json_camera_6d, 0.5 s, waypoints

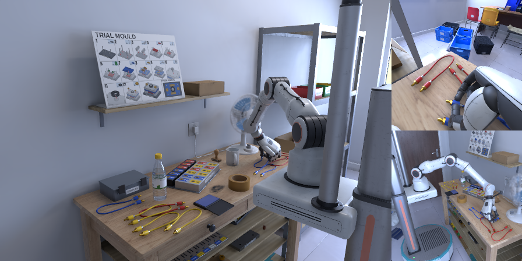R 464 177 1840, 3 73 69, 92 26 -31, 0, tips 24 50 155, 26 79 157, 9 62 91, -14 59 81, -31 59 74. Base. Camera 641, 0 -97 -25
{"arm": {"position": [0.464, 0.177, 1.840], "rotation": [0.397, -0.637, 0.661, 0.917, 0.255, -0.306], "gripper": 0.000, "thumb": [0.024, 0.050, 0.155], "index": [0.026, 0.079, 0.157], "middle": [0.009, 0.062, 0.091], "ring": [-0.014, 0.059, 0.081], "little": [-0.031, 0.059, 0.074]}, "base": [0.000, 0.000, 0.000]}

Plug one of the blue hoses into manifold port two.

{"arm": {"position": [0.465, 0.160, 1.835], "rotation": [0.397, -0.636, 0.661, 0.917, 0.255, -0.306], "gripper": 0.000, "thumb": [0.025, 0.057, 0.152], "index": [0.027, 0.074, 0.155], "middle": [0.009, 0.063, 0.089], "ring": [-0.015, 0.061, 0.079], "little": [-0.030, 0.059, 0.073]}, "base": [0.000, 0.000, 0.000]}
